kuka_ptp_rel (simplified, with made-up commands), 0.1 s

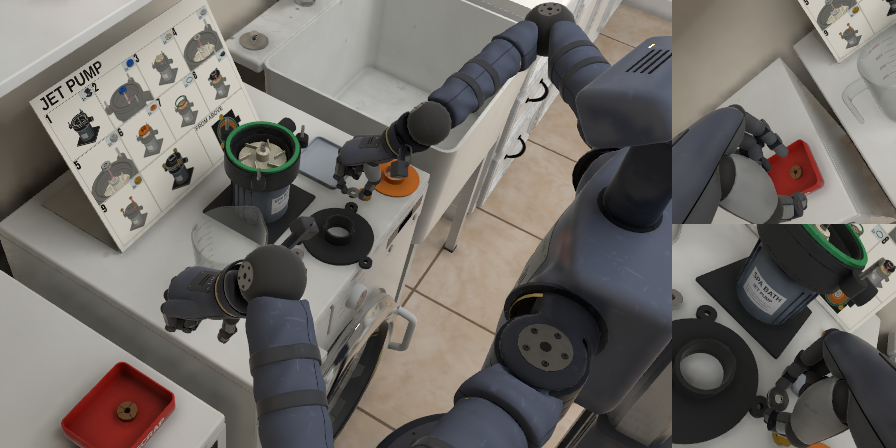R joints 88 53 -104 128 42 -66 78, 477 -153 51, 0 0 -100, 98 18 1, 10, tips 15 27 124, 16 61 125, 7 43 67, -10 40 59, -21 39 54. L joints 88 80 -70 127 74 -79 47, 462 322 216, 0 0 -100, -100 0 0, 25, tips 14 -19 125, 15 -74 125, 7 -43 74, -10 -40 66, -22 -39 60. Torso joints 673. Base. Camera 118 760 1059, 26 -61 -75, -87 -49 11

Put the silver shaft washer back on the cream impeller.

R: PTP_REL {A1 3.50, A2 -0.45, A3 0.38, A4 -0.28, A5 4.04, A6 -0.71, A7 -1.01}
R: GRIP(0.0)
R: SET_middle({middle_x 0.0, middle_y 0.0, middle_z -1.3})
R: SET_little({little_x -0.4, little_y 1.0, little_z -1.0})
L: PTP_REL {A1 -0.21, A2 0.07, A3 -0.14, A4 0.06, A5 -0.21, A6 0.25, A7 0.06}
L: GRIP(25.8)
SET_torso({t1 1.6})
